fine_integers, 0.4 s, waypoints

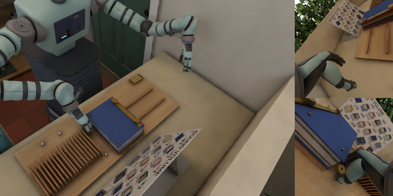R 484 -289 33, 0 0 -100, 99 -14 0, 33, tips 13 17 104, 19 62 105, 5 62 105. L 667 227 168, 0 0 -100, -73 68 0, 60, tips 13 -3 104, 18 -76 105, 4 -76 105. Base. Camera 913 -549 858, -30 55 -78, 81 58 10
48410,-28898,3267,23721,20582,-7,3256,1269,1653,10437,1948,6176,10544,528,6161,10529,66728,22737,16759,-12501,28819,-20,5999,1302,-317,10416,1778,-7564,10526,355,-7586,10540,0,0,0

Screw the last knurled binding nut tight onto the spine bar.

48419,-28911,3078,23710,20578,-4,2298,1269,2153,10437,2007,5656,10544,528,5643,10530,66733,22727,16763,-12499,28816,-21,5958,1317,-382,10422,1773,-7594,10519,355,-7596,10542,2,4,2
